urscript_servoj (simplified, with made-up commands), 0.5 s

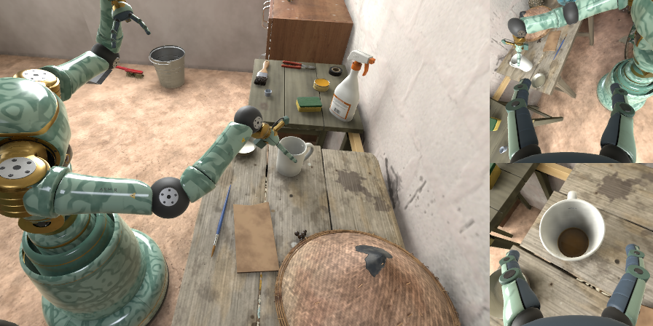R joints 87 21 -52 63 41 -72 117, 668 -136 101, 67 4 -74, 6 -100 0, 83, tips 0 -61 89, 0 61 90. L joints 85 52 -9 106 -52 106 -125, 343 182 315, 6 -81 -59, -94 15 -30, 83, tips 0 50 96, 0 -49 97. Torso joints 152. Camera 342 -634 655, 26 63 -73, 93 -36 3
right: servoj([1.5219, 0.3721, -0.8997, 1.1005, 0.7166, -1.2642, 2.0466])
right: rq_move(0)
right: set_thumb([0.000, -0.061, 0.089])
right: set_index([0.000, 0.061, 0.090])
left: servoj([1.4855, 0.9105, -0.1606, 1.8512, -0.9141, 1.8427, -2.1860])
left: rq_move(0)
left: set_thumb([0.000, 0.050, 0.096])
left: set_index([0.000, -0.049, 0.097])
set_torso([0.152])

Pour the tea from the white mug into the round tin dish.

right: servoj([1.5369, 0.2746, -0.9031, 0.8507, 0.7090, -1.1215, 1.9518])
right: rq_move(42)
right: set_thumb([0.000, -0.038, 0.099])
right: set_index([0.000, 0.026, 0.100])
